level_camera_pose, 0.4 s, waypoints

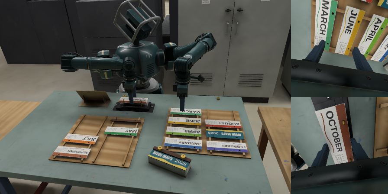R -116 639 1065, 1 100 0, -19 0 -98, 55. L 137 599 919, -1 100 -1, -18 -1 -98, 70. Base. Camera 696, -4 51 86, 100 7 0
R471660516501600500481500402055 L534650480499600499482499402070 B500500500

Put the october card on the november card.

R471662516501600500481500402049
